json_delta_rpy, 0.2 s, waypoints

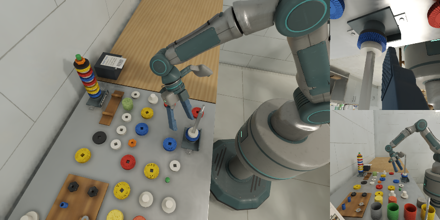R 436 201 104, -57 15 -81, -40 -91 12, 72. Camera 384 591 714, 21 -51 -83, -90 -44 4

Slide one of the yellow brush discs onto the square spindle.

{"arm": {"position": {"x": 33.6, "y": -6.3, "z": -14.3}, "rotation": {"roll": -1.6, "pitch": 1.3, "yaw": -16.2}}}
